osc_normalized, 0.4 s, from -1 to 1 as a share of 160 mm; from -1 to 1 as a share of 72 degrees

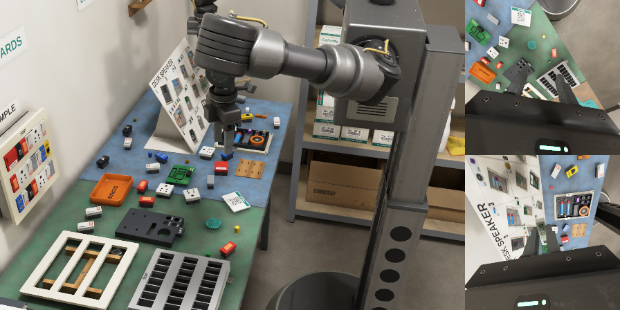R 579 -301 319, 1 0 -100, -100 -9 -1, 15. L 398 254 325, 0 0 -100, -59 81 0, 55. Base. Camera 175 1339 1045, 15 -81 -56, -98 -19 2

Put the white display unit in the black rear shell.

[0.002, 0.003, -0.001, 0.000, 0.000, 0.000, 1.00, 0.000, 0.000, 0.000, 0.000, 0.000, 0.000, 0.00, -0.479, -0.008, 0.024]
